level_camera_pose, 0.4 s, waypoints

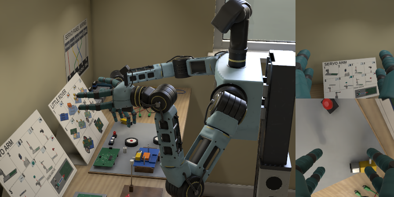R -106 919 2014, 14 98 11, -70 2 71, 74, tips 19 -45 131, 19 45 132, -19 44 131, -19 -45 131. L -160 494 1277, -93 7 37, 37 -3 93, 112, tips 19 66 131, 19 -66 131, -19 -66 131, -19 66 131. Base. Camera 980, 0 37 93, 100 0 0
R474730753514598511430502571074t500500500i500500500m500500500r500500500 L460624569407507537537497593112t500500500i500500500m500500500r500500500 B500500500

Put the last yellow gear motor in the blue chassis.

R472731766508599511420500560074
